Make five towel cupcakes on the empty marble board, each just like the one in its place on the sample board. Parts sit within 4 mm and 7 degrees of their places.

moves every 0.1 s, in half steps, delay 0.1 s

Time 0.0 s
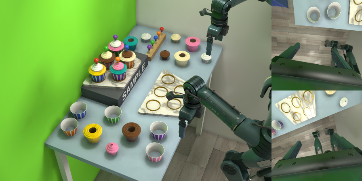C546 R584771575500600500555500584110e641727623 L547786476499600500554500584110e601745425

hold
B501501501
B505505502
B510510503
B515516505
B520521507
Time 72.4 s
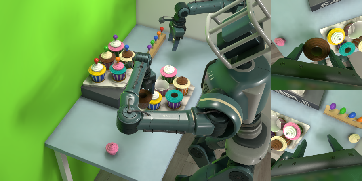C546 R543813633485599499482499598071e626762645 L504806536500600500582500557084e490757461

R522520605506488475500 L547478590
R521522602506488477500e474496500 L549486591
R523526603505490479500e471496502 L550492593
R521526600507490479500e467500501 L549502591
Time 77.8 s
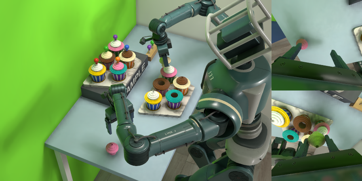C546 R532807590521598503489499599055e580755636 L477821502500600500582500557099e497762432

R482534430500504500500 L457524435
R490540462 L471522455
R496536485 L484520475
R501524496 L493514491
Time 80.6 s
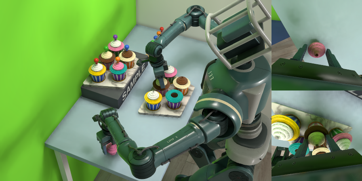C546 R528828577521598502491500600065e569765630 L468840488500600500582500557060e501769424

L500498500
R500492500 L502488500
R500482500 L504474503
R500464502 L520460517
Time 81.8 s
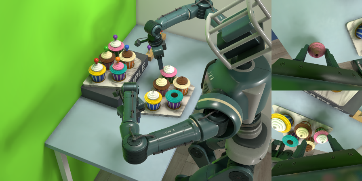C546 R525810596516599502480502598071e579758636 L492823510500600500583501556055e495764436

R483502584499478508500e532500515 L572480568
R483506584497478508500e528498512 L574480568
R483508584497478508500 L574482568
R483510586499478508500 L574482568e496484594
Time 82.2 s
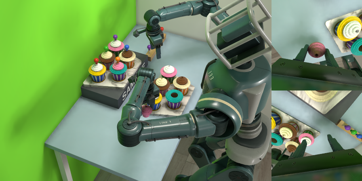C546 R521811615510600502465502594071e586758639 L508818526500600500582500557055e490762454

R481512584498478510500 L572482570
R483514582497480508500 L574486570
R484518580497484506500 L574488570
R487522571499486506500 L571490566
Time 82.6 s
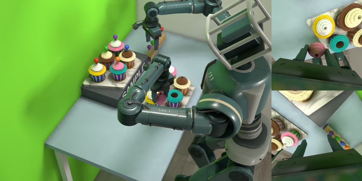C546 R517813631504600501452501588071e589761641 L522815539500600499583501557055e491759475

R487520561499490506500 L565494561
R491520543500494502500 L553500549
R494518523e496500497 L535508534502498500500
R497514508502498500500 L518512517
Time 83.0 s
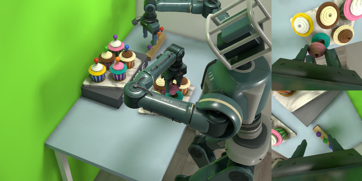C546 R514818647501600499444501583071e589763640 L539813554500600499583501556055e496759494

R500510502 L505510505
R500508500 L500508500
hold
hold
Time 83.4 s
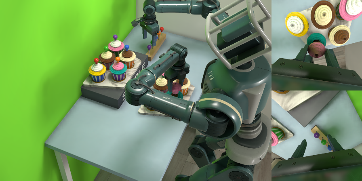C546 R514820648501600500443500582071e588763640 L541815557500600500582500557055e497760497

hold
R500508500500500502466 L498510500
R500518500 L496522499
R500530502 L498530500
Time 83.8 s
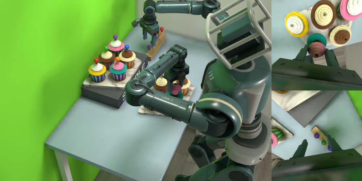C546 R514821648500600500443500582061e589764640 L541817556500600500582500557055e497760497

R500538502 L500534500
R500540500 L500534500
R498534500 L500530500
R500526500 L500522500
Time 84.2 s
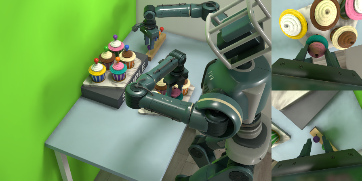C546 R514829648500600500443500582037e588767640 L540824556500600500582500557055e497764497

R500516500 L500514500
R500508500
L500502500
hold
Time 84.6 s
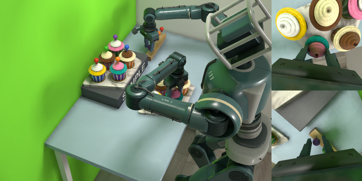C546 R514832648500600500443500582037e588769640 L540827556500600500582500557055e497766497

hold
R500500500500500500482 L500502500500502500516
hold
hold
hold
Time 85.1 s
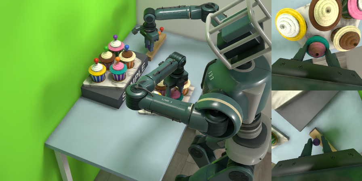C546 R514832648500600500443500582026e588769640 L540827557500600500582500557067e497766497

hold
hold
R500492500 L500490500
R500480500 L500474500
R500462500 L495456495
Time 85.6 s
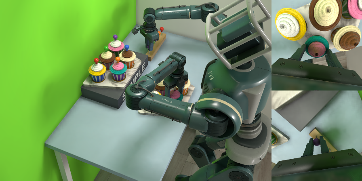C546 R514832648500600500443500582021e588768640 L540826557500600500582500557071e497766497

R500446500 L488436488
R505436491500502500500e506470503 L472430471e486460461
R514436474500506498500e513468506 L455438453e478462434
R521442457500510498500 L441452436
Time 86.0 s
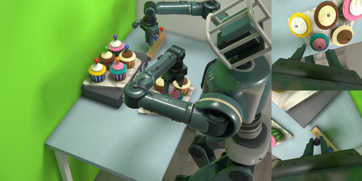C546 R514821648500600500443500582021e589764641 L537814553500600500583500556071e495759492

R529448442500516500500 L434466429
R535454431500522500500 L428476426498498500500
R538458427500526500500 L429482424
R538464423498528500500 L429488424
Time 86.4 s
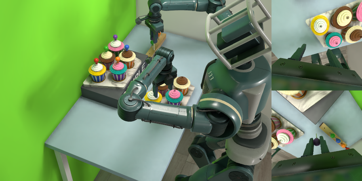C546 R520809635500600501454499589021e595759642 L523805538500600501582500557071e490756471

R539470421498530500500 L429494424
R539474421500530498500e512484502 L429498424
R539476419500528498500e508482501 L429500424
R539480421498526500500 L429504424
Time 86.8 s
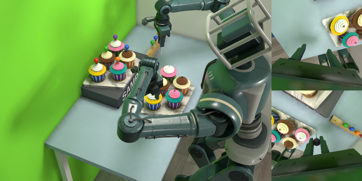C546 R529802618500600501474499597021e599757643 L508803521500600500582500557071e491757449

R535488429498522500500 L432510429
R527498443498516500500 L444514441
R516506462498508500500 L460518457
R509510481 L479518477
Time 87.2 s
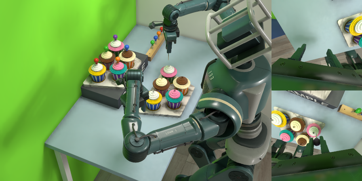C546 R536799603500600500490500600021e599755643 L493805506500600500582500557071e497760432

R503512492 L491514493
R500510500 L498510500
hold
R500500500
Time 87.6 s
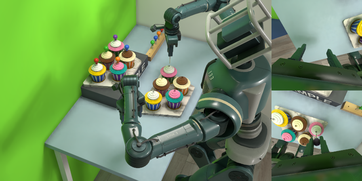C546 R538801600500600500491500600021e599756643 L490808503500600500582500557071e498761429

hold
hold
R500502500501502504500
R500506498503502507500
R502516498505500509500
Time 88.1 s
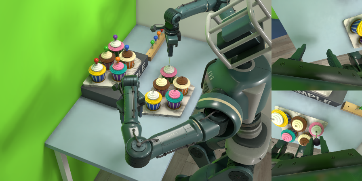C546 R538802600499600500492500600021e599756643 L490808503500600500582500557071e498761429

R500528500505500509500
R500536500
R500538500
R500538500
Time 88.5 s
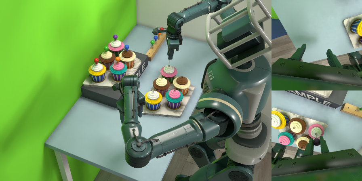C546 R538807600494600503492497600021e601758644 L491808503500600500582500557071e498761429

R500538500
R500538500
R500536500e502504500
R500526500e502502500 Le500494500
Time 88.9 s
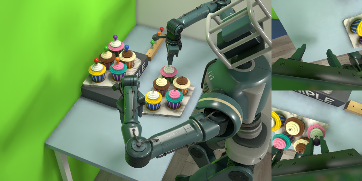C546 R538814600494600502492497600021e601762644 L491808503500600500582500557071e498761429

R500514500
R500508500
R500504500
hold
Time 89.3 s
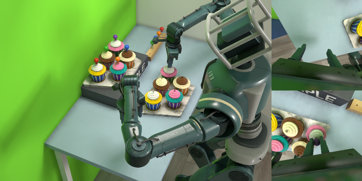C546 R538819600494600502492497600021e601762644 L491808503500600500582500557071e498760429

hold
R500502500500500500516
hold
hold
hold
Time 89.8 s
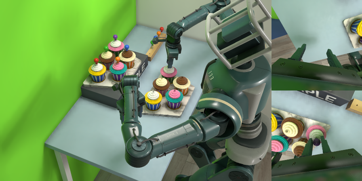C546 R538820600494600502492497600032e601762644 L491808503500600500582500557071e498761429

hold
hold
R500490500
R500474500
R502458502
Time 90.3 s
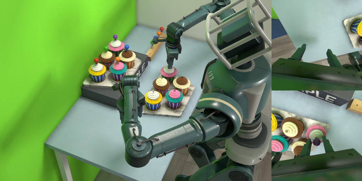C546 R538819600493600502492497600037e601762644 L491808503500600500582500557071e498760429

R499446506
R494448523500496500500
R490462551500492498500
R486480579498486498500
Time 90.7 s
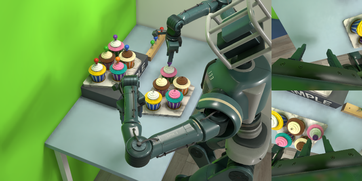C546 R537808602493600503491497600037e602758644 L491808503500600500582500557071e498760429

R479494596498480498500
R478506602501478496500
R478514602501474496500
R478520602501472496500e498502500
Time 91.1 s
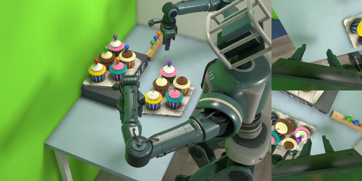C546 R534806619495600501480498598037e607759645 L491808503500600500582500557071e498760429

R478522602501472496500e490500498
R478524604500472498500
R478526602500474498500
R479530598500478498500
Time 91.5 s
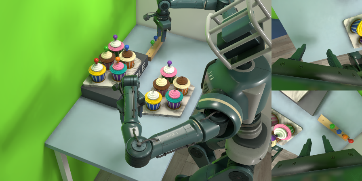C546 R529810642498600500460499592037e605760644 L491808503500600500582500557071e498761429

R478534592500480498500
R480534578502484498500
R486532554502490498500
R491526531
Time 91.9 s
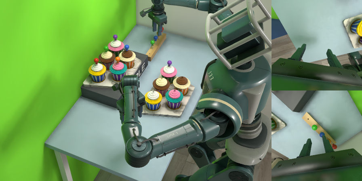C546 R524818665500600499445501583037e596763643 L491808503500600500582500557071e498761429

R496518512
R498510502
hold
hold
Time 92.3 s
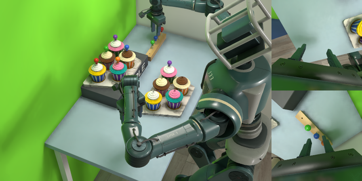C546 R523822669500600500443500582037e593764642 L491808503500600500582500557071e498761429

hold
R500512500
R500526500
R500538500
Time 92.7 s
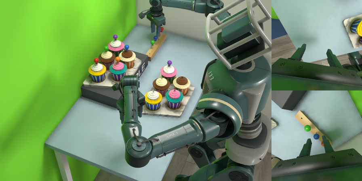C546 R523824669500600500443500582037e593765642 L491808503500600500582500557071e498761429

R500542500e502510498
R500536500
R500522500
R500510500
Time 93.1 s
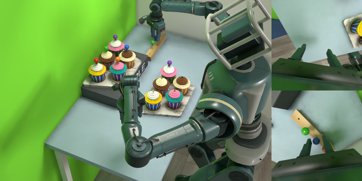C546 R523832669500600500443500582037e593767642 L491808503500600500582500557071e498761429

R500502500
hold
hold
R500500500500500500482
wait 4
